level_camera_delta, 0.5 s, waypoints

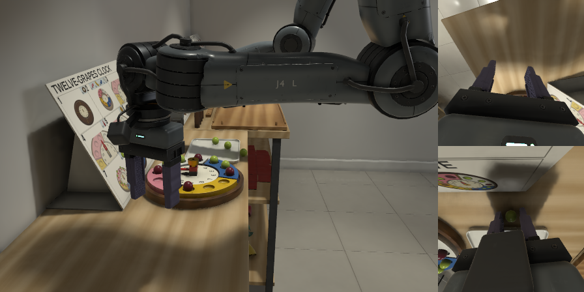R -132 383 1114, 0 100 0, -11 0 99, 35. L -107 280 562, 0 100 0, -88 0 47, 59. Base. Camera 403, 0 33 94, 100 0 0

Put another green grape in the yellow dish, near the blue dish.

R500500500500500500483 L500500500
